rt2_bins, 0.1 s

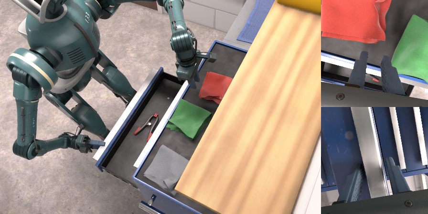R 214 -222 64, 94 34 1, -1 1 100, 36. L 579 52 474, 18 2 -98, 8 -100 -1, 22. Base. Camera 886 -516 1417, -34 38 -86, 86 50 -12

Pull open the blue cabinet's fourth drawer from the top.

0 128 128 128 128 128 128 144 128 128 128 128 128 128 203 128 128 128
